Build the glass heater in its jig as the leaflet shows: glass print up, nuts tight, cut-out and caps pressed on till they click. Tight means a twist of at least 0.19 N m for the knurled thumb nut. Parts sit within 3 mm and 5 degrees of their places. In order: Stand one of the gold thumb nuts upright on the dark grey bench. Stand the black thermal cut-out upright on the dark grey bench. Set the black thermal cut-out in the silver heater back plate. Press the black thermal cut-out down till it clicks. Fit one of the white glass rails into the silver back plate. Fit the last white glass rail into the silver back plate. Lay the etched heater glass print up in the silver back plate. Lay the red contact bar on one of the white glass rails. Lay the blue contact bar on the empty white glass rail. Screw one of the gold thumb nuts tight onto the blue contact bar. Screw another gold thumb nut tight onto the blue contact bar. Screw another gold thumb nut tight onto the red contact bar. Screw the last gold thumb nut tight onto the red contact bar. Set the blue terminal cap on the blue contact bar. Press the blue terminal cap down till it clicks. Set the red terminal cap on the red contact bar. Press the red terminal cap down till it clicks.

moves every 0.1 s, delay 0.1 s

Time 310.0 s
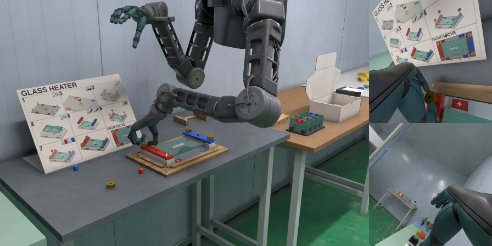C519 R453533560468571437468429437096t515488623i521606624m504606625r487607622e507586652 L462632559500600500600500499015t517475606i517432607m506456574r490460566e549576489

L501500500499484500500
hold
hold
L500500501
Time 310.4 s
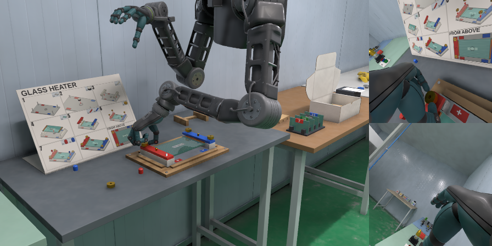C519 R453533560468570437468429437096t515488623i521606624m504606625r487607622e507586652 L463632559500600500597500522015t517474606i517432607m506456574r490460566e553582499

hold
L500500501
hold
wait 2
L500499499t500495500i500504500
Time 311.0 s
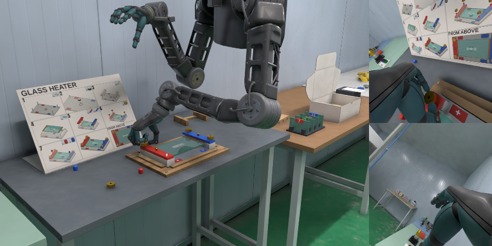C519 R453533560468571437468429437096t515488623i521606624m504606625r487607622e507586652 L463632559500600500598500522015t517474606i517432607m506456574r490460566e552582500

L500498499501499501500
L500498499t500498500i501504500
L499498499500502501500t500502499i501505500
L498499499500512500500t500497498i501504498
